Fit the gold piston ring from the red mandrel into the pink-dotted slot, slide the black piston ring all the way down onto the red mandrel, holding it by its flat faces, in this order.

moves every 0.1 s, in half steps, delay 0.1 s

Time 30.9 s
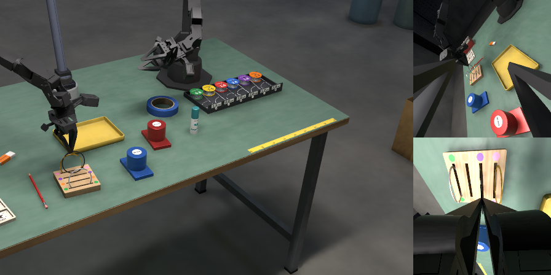C532 R422748608524596489449522583001 L461720690420528446487579560066

R503374503
R503394503
R504414501
R504430501
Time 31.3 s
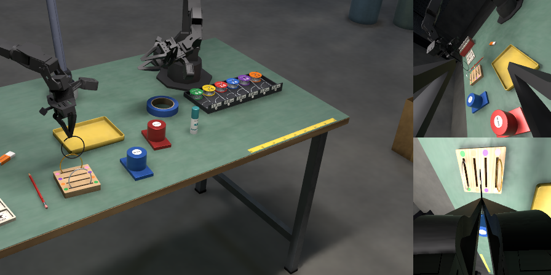C532 R422737608525596488449523583001 L461720690420528446487579560066

hold
hold
R510440498489500482500
R517434497483498474500
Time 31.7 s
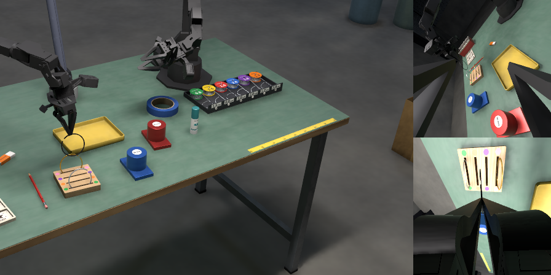C532 R422736608525596488449523583001 L461720690420528446487579560066

R527424492475498463500
R532420492470496456500
R536420490467496453500
R536424490467494453500
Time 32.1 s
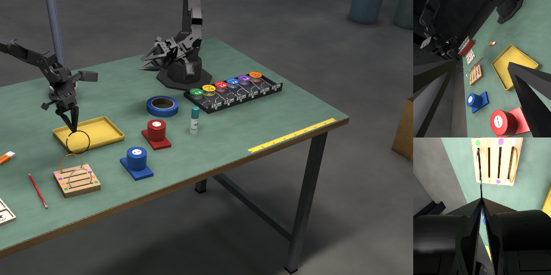C532 R426732606537590478452539579001 L461720690420528446487579560066

R534428493470494456500
R528432496473494461500
R521436498479496467500
R514440499483496474500
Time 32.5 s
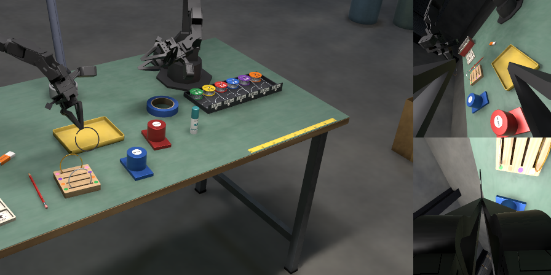C532 R432728605553579467459557571001 L461719690420528446487579560066

hold
R501448501492498485500
hold
hold
